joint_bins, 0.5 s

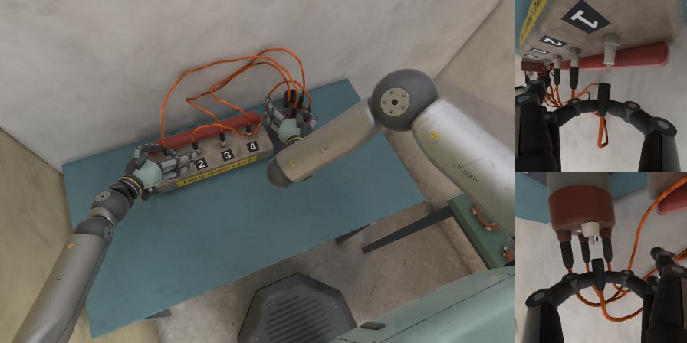R joints 95 -12 -145 86 -85 -47 146, 664 -124 178, 86 -38 -33, 42 91 4, 9, tips 0 -17 129, 23 76 146, 0 11 131, -23 76 146. L joints 54 61 -85 85 1 17 -24, 682 255 156, 66 -66 -36, 71 71 0, 10, tips 0 17 129, 23 -76 145, 0 -11 131, -23 -87 141. Torso joints 833. Base. Camera 223 210 927, 36 -20 -91, -37 -93 5

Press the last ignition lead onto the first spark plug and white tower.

125 127 126 125 128 126 129 0 128 130 126 128 130 128 128 124 125 128 129 128 122 125 130 122 138 135 128 0 128 125 127 128 128 128 128 132 126 128 128 128 128 128 128 128
